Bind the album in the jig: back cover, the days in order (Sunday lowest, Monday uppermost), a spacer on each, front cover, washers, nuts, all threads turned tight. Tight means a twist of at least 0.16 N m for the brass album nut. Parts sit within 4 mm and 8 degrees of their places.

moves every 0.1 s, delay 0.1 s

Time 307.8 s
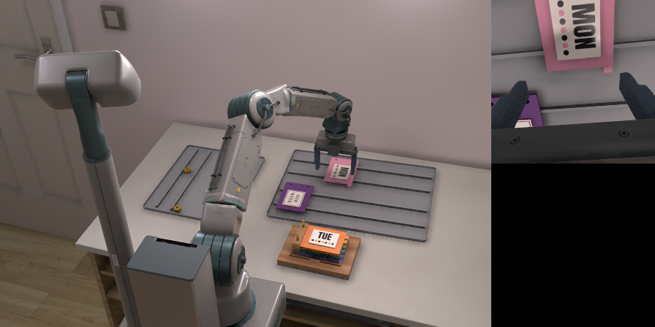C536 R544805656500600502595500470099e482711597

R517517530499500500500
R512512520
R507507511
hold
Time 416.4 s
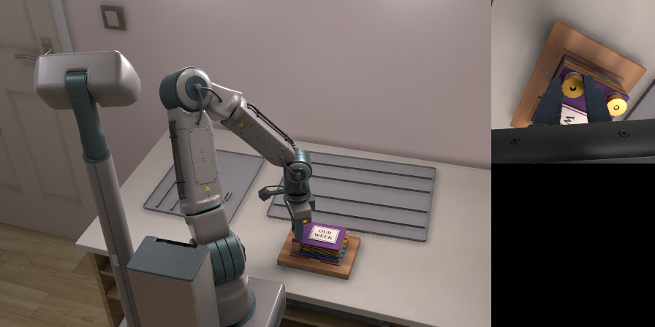C536 R509798577500600500489500599022e448677568

R500501501499563500500
R500501501499563500500
R500502501500563501500e483528527
R500502501500563501500
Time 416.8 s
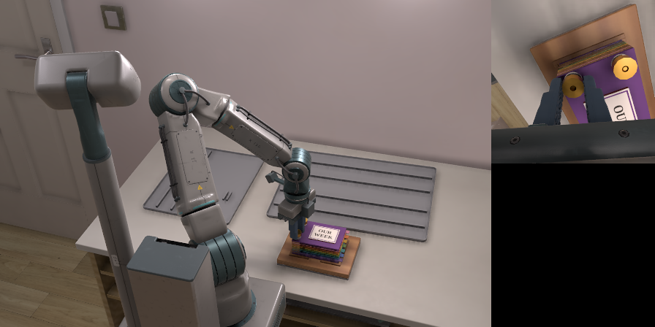C536 R509798577500600500569500572022e438686578

R500502501499563500500
R500501500499563500500e487530521
R500501500499563501500
R500501500499563501500
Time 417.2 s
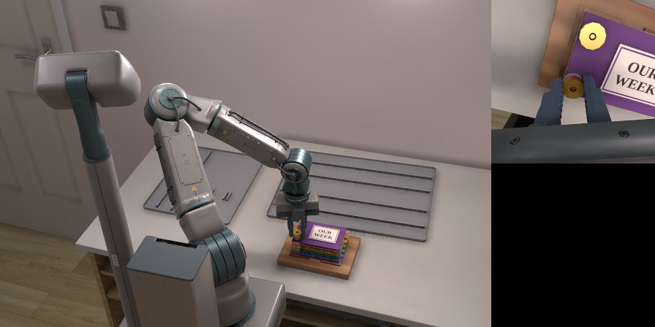C536 R509798577500600501600500493021e432698586

R500501500499563501500e492529517
R499501500500562501500
R499501501500560501500e495527514
R499501501500558501500e495532515
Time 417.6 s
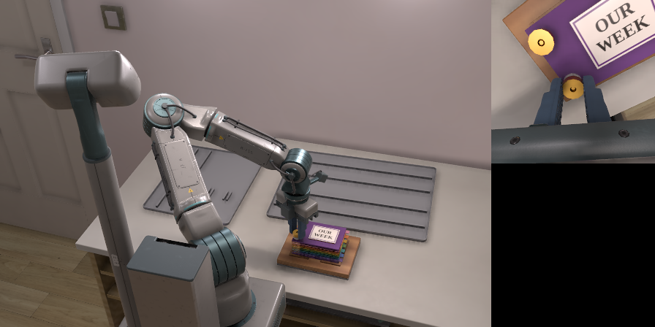C536 R509798577501600500560500420021e427709593

R499501501500548501500e498530513
R499501501500536501500
R499501501500527501500
R499501501500525501500
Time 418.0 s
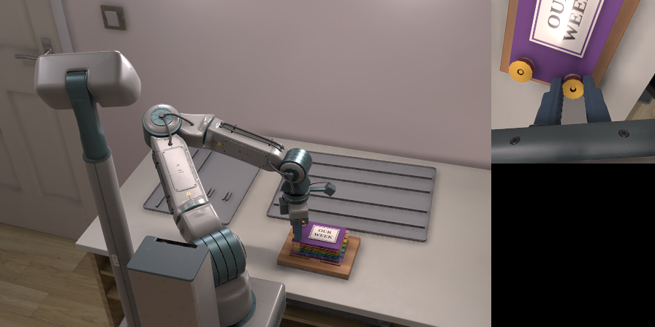C536 R509798577501600500503500400021e425720597

R499501501500524501510e501528510
R499501502500517501509e501535512
R500501501500506501500
R500500499501483501500
